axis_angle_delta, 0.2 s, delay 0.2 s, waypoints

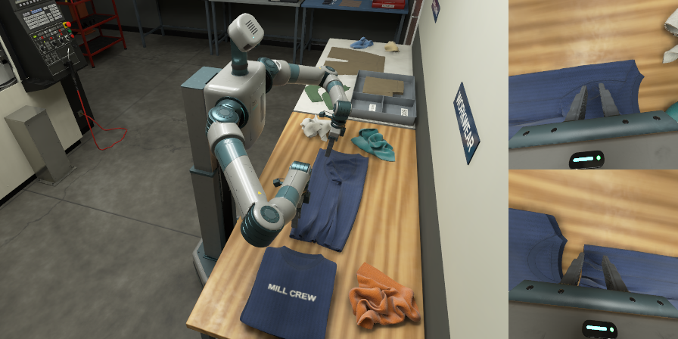R 370 -237 904, 0 1 -100, -1 100 1, 44. L 413 258 912, -14 0 -99, -1 100 0, 29. Base. Camera 542 -1170 1941, -27 72 -63, 94 34 -2

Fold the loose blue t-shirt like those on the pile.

right position: 0.0 0.0 -1.3
left position: 3.5 -3.5 0.7; rotation: 0.47 -0.35 -0.81 0.5; gripper: 3.3
base: 0.1 0.0 0.0
